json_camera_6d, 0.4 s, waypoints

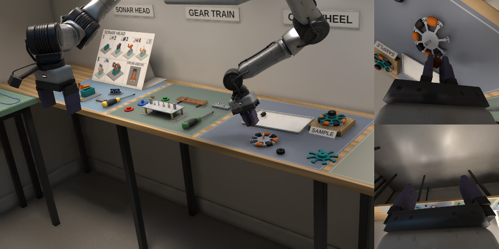R -325 -50 1214, 11 91 39, -78 -16 60, 94. L 241 -12 1756, 43 88 21, -79 25 56, 17. Base. Camera 1600, -11 -91 -39
{"right": {"position": [-0.325, -0.050, 1.214], "rotation": [-0.614, 0.373, -0.695, -0.781, -0.165, 0.602], "gripper": 0.094}, "left": {"position": [0.241, -0.012, 1.756], "rotation": [-0.439, 0.403, -0.803, -0.791, 0.249, 0.558], "gripper": 0.017}, "base": [0.000, 0.000, 0.000]}

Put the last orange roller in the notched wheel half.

{"right": {"position": [-0.325, -0.050, 1.215], "rotation": [-0.614, 0.374, -0.695, -0.781, -0.165, 0.602], "gripper": 0.094}, "left": {"position": [0.235, 0.004, 1.749], "rotation": [-0.440, 0.402, -0.803, -0.790, 0.253, 0.559], "gripper": 0.012}, "base": [0.000, 0.000, 0.000]}
